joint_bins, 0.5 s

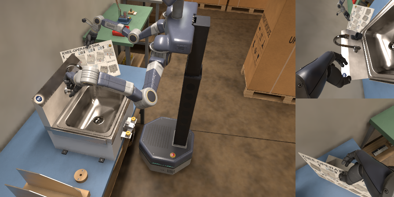R joints 3 67 5 35 10 -75 59, 743 -174 993, 11 70 -71, 61 -61 -50, 30, tips 15 24 125, 24 69 125, 6 69 125, -10 40 66, -21 39 59. L joints 83 82 -41 64 101 -93 -90, 458 561 1214, 54 20 -82, -47 88 -10, 37, tips 15 -21 124, 24 -73 125, 6 -73 125, -10 -41 66, -22 -39 60. Torso joints 631. Base. Camera -64 1258 1927, 15 -71 -69, -98 -22 2

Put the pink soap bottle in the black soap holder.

133 151 129 105 128 127 124 82 128 128 128 128 128 128 128 128 128 128 128 128 128 128 128 128 128 128 128 128 128 128 99 128 128 128 128 128 128 128 128 128 128 128 128 128 128 128 128 128 128 128
